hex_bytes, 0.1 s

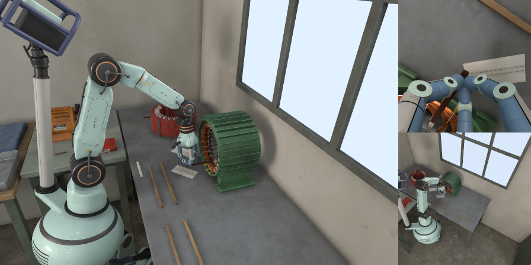R -26 724 998, 9 99 -15, -33 17 93, 0, tips 0 -9 146, 5 4 146, -6 4 146. Base. Camera 810, 1 50 87, 100 -2 0

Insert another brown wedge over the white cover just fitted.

7BA807810800800800FFE800800800800800800800800800800800800
